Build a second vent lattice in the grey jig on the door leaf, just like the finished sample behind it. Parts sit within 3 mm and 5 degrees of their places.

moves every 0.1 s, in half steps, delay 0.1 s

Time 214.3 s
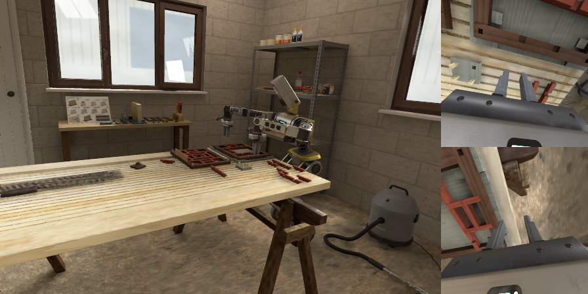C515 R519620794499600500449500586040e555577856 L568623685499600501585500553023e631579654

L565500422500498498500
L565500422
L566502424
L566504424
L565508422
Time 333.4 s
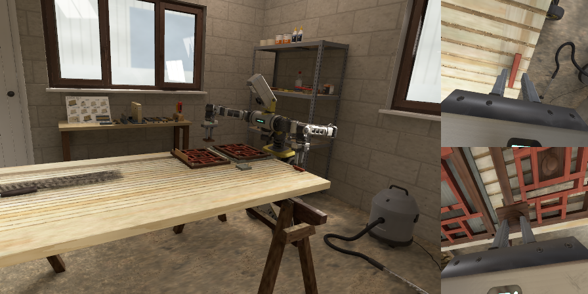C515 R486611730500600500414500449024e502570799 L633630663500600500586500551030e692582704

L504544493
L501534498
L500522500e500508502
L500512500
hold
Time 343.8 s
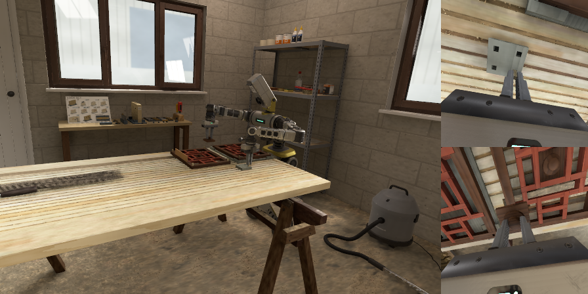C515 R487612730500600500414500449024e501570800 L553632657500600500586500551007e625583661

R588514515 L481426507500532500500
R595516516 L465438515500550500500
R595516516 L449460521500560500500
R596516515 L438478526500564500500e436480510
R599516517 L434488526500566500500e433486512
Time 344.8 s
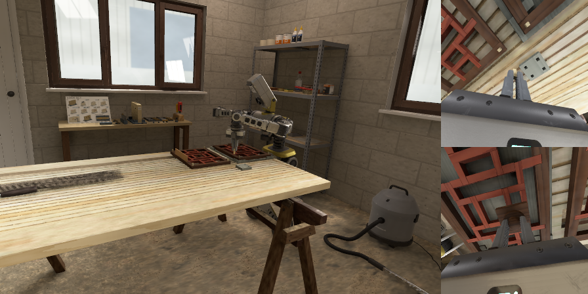C515 R536621739500600500414500449024e500574801 L528614667501600500591500459007e598576667

R543516506 L476500510498524500500
R521508503 L489500505500510500500
hold
hold
hold
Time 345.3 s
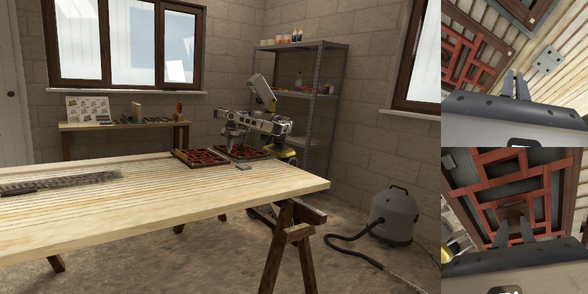C515 R546624741500600500414500449024e502576797 L521614669500600500580500440007e591575669

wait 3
R498508500
R498516500500502502500
R498518500
R500516500
R500514500
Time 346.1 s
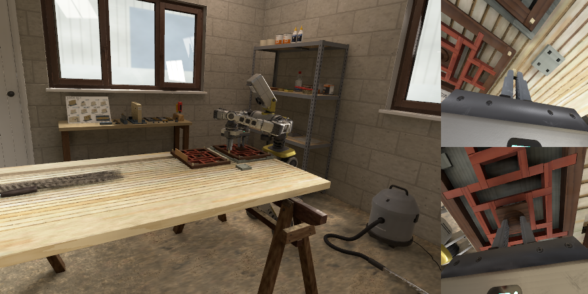C515 R546627741499600500413500450024e502577797 L521614669500600500580500440007e592575669

R500510500
R500506500
hold
hold
hold
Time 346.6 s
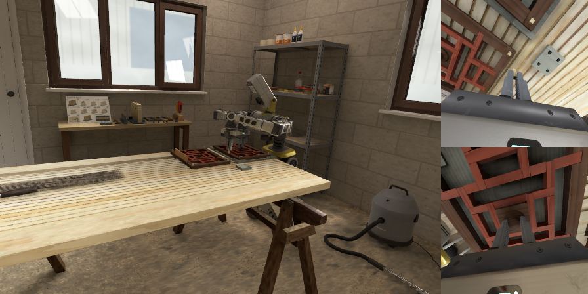C515 R546629741499600500413499450024e501578797 L521614669500600500580500441007e592575669

R500508500
R500516500
R500518500
R500514500
R500508500
hold
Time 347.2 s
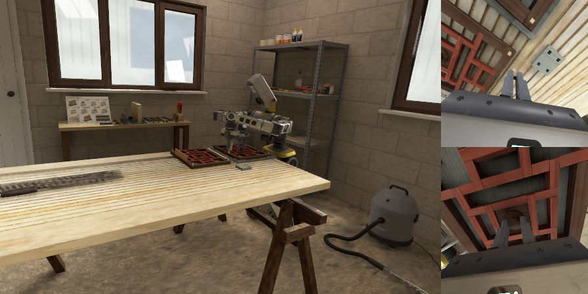C515 R546633741499600500413499450024e501580797 L521614669500600500580500440007e592575669

hold
R500502500500500500510
R500502500500500500509
hold
hold
R500488500 L497500513500502500500
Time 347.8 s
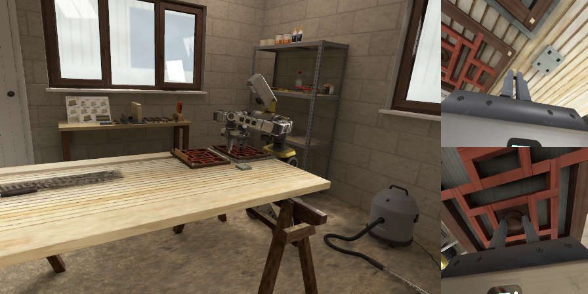C515 R546633741500600500413500450033e501580797 L521614669500600500580500440007e592575669

R500464500 L490502535500506500500
R502438510500492500500 L483504564500508500500
R509422527500480500500 L477504590500510500500
R515430554500472500500 L474504603500512500500
R522460581500470500500 L473506608500514500500
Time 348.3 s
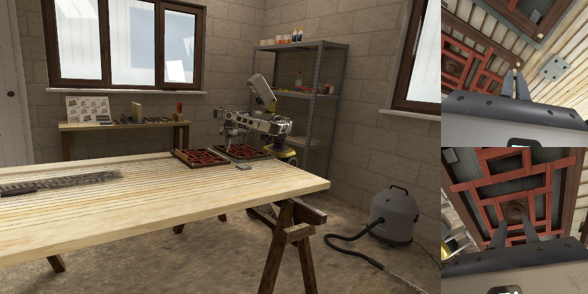C515 R547621743500600500417499444033e501574799 L518615682500600500577500436007e587576672

R528490596502468500500 L473508606500514500500
R528510598502468500500 L473506606500514500500
R525520584502472500500 L473506606502514500500
R517522560501480498500 L473506606502512501500
R510516533501488498500 L473506606500512502500
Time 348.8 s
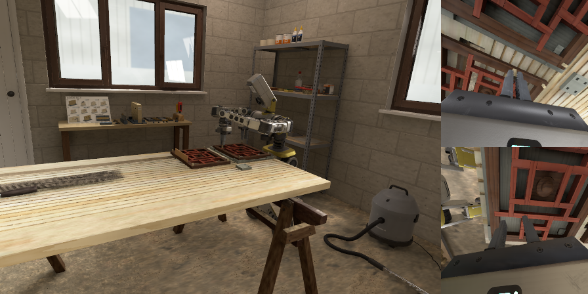C515 R553618766499600499436499423033e497573810 L510617711500600500568499427007e574576681

L473506606500514500500
R501502504 L473506606500514500500
L474508605500512500500
L474512605500512502500
L472520604500514502500
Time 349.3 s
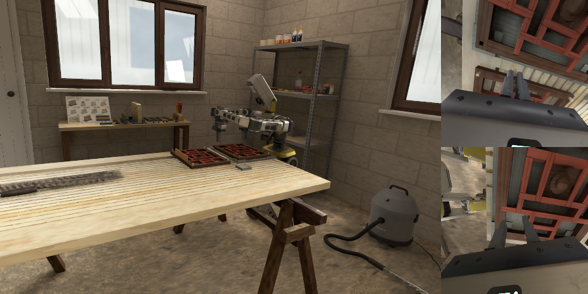C515 R554620771500600500440500420033e496575812 L503618740501600500559499419007e560576698

L476522588500512502500
L485518564500508500500
L490512535
L495506514
L499502502
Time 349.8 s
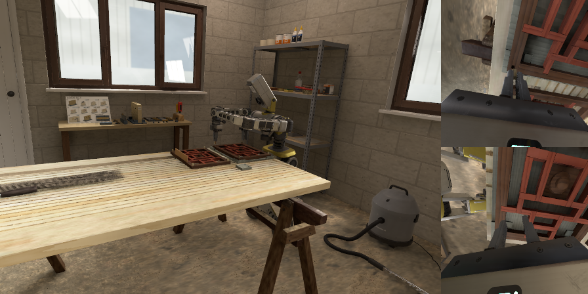C515 R554620771500600500440500420033e496575812 L497623760500600500551499414007e553577715

hold
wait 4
L500508500
L502516500
L502518500
L500516500
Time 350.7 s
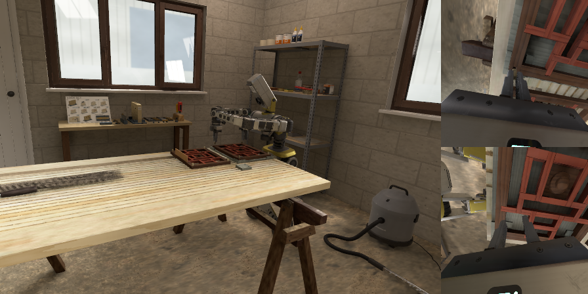C515 R554620771500600500440500420033e496575812 L497625760500600500552500414007e553578715

L500514500
L500512500
hold
L500502500
hold
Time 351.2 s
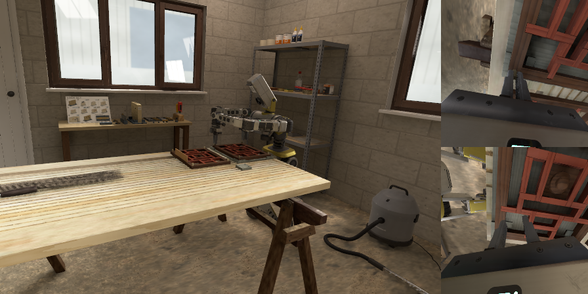C515 R554620771500600500440500420033e496575812 L497628760500600500552500414007e553580715

hold
L500508500
L500516500
L500520500
L500516500
hold
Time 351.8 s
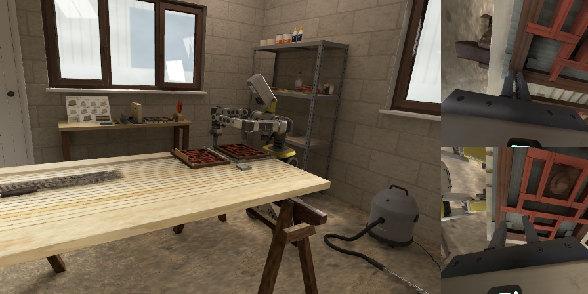C515 R554620771500600500440500420033e496575812 L497632760500600500552500414007e553581715

L500502500
hold
hold
L500502500500500500523
hold
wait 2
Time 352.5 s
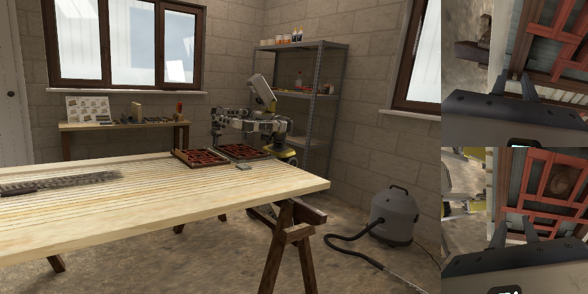C515 R554620771500600500440500420033e496575812 L497632760500600500552500414030e553582715

L500492500
L500478500
L500456500
L500436500
L500442500
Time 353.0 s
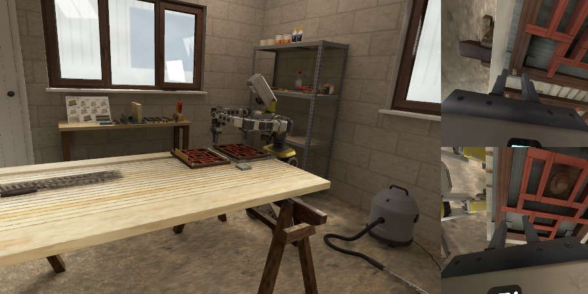C515 R554620771500600500440500420033e496575812 L497625760500600500552500414030e553579715

L500470502
hold
hold
hold
R490486511500500500540 L510482498500500500540
R478470526500500500540 L523462494500500500540
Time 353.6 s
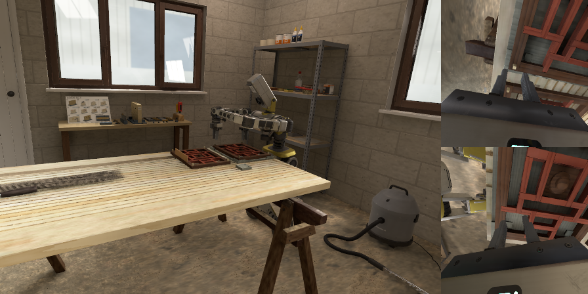C515 R554620771500600500440500420038e496575812 L498619760500600500552500414032e553575716

R464456546500500500540 L541440490500500500540
R453448559500500502537e494460602 L555430489500500500540e522450457
R445452567e501464621 L565428486e530432455
R440460573500500500500e509488628 L573436486e540434453
R437476577e521498637 L581448484e544442452
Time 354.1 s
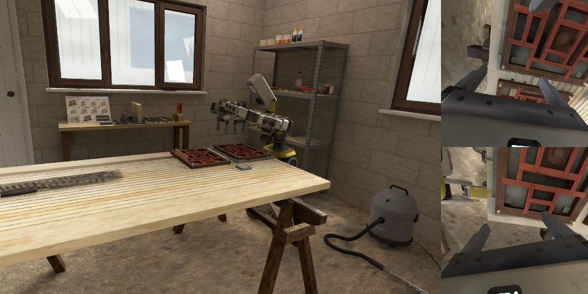C515 R542608785500600499440499420110e494569834 L511602758499600500551500414110e558564707

R435486580e534508638 L588460482e549450449
R435494580e544524627 L594476481e547468447
R433498580e554532617 L596490480e544486446
R433500580e561530604 L598496480e545494448
R438502575e563524589 L598498480e546496452
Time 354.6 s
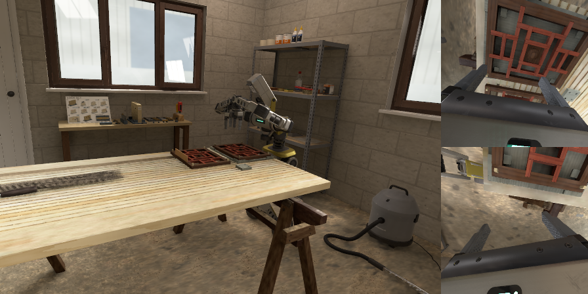C515 R524605806500600499440500420110e504573869 L535595753499600500551500414110e570553693

R452502557 L596500480e545498456
R470500536 L590500482e544496460
R485500516 L568502485
R495500505 L543502491501500498500
L520500497
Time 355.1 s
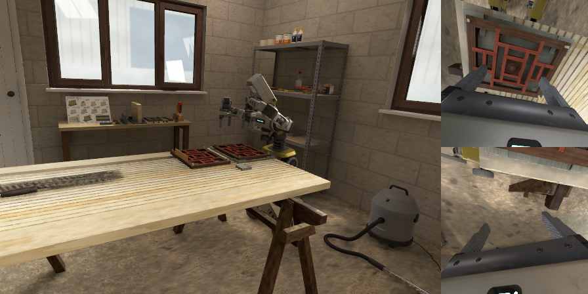C515 R515605817500600499440500420110e515577884 L557595748499600500551500414110e582552682

L506500499
hold
hold
hold
hold
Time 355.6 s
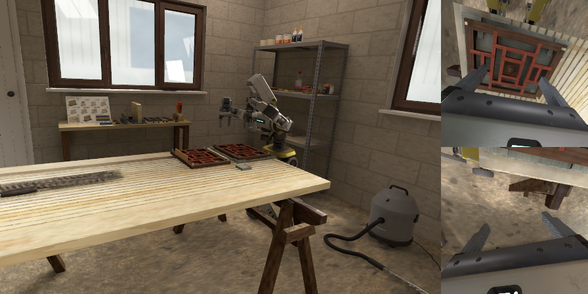C515 R515605817500600500440500420110e515577884 L559595748500600500551500414110e583552681

hold
hold
hold
hold
hold
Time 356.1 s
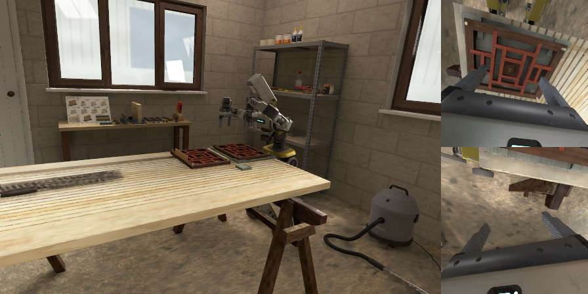C515 R515605817500600500440500420110e515577884 L559595748500600500551500414110e583552681

done
